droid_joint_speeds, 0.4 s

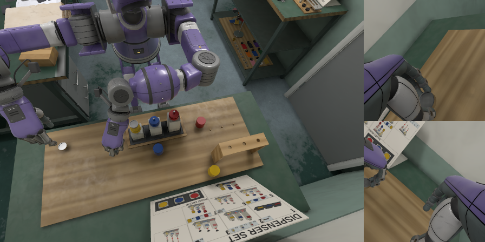R joints 150 77 -90 112 90 -79 26, 489 -316 240, 0 1 -100, 98 18 0, 32, tips 15 15 124, 15 79 125, 7 44 74, -10 40 66. L joints 128 7 -86 91 65 -73 58, 530 -149 137, 1 0 -100, -87 50 -1, 25, tips 15 -26 124, 24 -66 126, 6 -66 125, -10 -40 60. Torso joints 348. Base. Camera 767 -14 766, -39 17 -90, 26 96 7

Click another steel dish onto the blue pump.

[0.01, -0.01, 0.04, -0.02, 0.01, -0.03, 0.00, 0.67, 0.000, 0.000, 0.000, 0.000, 0.000, 0.000, 0.000, 0.000, 0.000, 0.000, 0.000, 0.000, 0.26, 0.47, 0.24, 0.50, 0.34, -0.26, -0.03, 0.89, 0.000, -0.002, 0.001, 0.000, 0.000, 0.000, 0.000, 0.000, 0.000, 0.000, -0.001, -0.004, -0.012, 0.000, 0.000, 0.000]
